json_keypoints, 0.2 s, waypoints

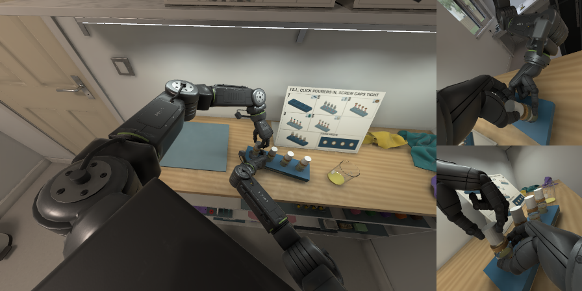R 547 133 908, 74 51 -45, 57 -82 0, 29, tips 13 17 104, 21 59 105, 5 59 105, -8 36 47, -18 35 43. L 550 137 965, -1 -1 -100, 37 93 -1, 19, tips 13 -21 104, 20 -51 105, 5 -53 104, -9 -36 47, -18 -35 43. Base. Head 36 52. Camera 115 46 1480, 49 36 -79, 59 -81 0
{"right": {"points": [458.3, 72.5, 961.6, 532.7, 153.4, 907.7, 560.4, 113.1, 907.5], "thumb": [13.3, 17.1, 104.3], "index": [20.9, 58.6, 105.4], "middle": [4.9, 58.6, 105.3], "ring": [-8.5, 36.2, 47.1], "little": [-18.1, 34.6, 43.2]}, "left": {"points": [550.9, 137.7, 1085.0, 557.0, 154.8, 964.8, 542.6, 118.9, 965.1], "thumb": [12.6, -21.0, 104.2], "index": [20.0, -51.2, 104.7], "middle": [4.8, -53.4, 103.9], "ring": [-8.9, -36.1, 46.7], "little": [-18.3, -35.0, 42.7]}, "base": [0.0, 0.0, 0.000], "head": [0.626, 0.910]}

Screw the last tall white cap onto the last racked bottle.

{"right": {"points": [457.3, 72.4, 961.2, 535.8, 147.5, 907.3, 555.1, 119.5, 907.2], "thumb": [13.5, 47.1, 94.2], "index": [18.1, 43.5, 100.4], "middle": [5.0, 44.1, 99.0], "ring": [-8.6, 36.5, 46.9], "little": [-17.7, 34.6, 43.2]}, "left": {"points": [550.8, 137.6, 1084.0, 554.5, 148.5, 964.0, 546.4, 126.2, 964.1], "thumb": [10.6, -34.0, 101.2], "index": [19.0, -46.2, 103.7], "middle": [4.8, -47.4, 101.9], "ring": [-9.1, -36.3, 46.4], "little": [-17.9, -34.9, 42.7]}, "base": [-0.1, 0.0, 0.000]}
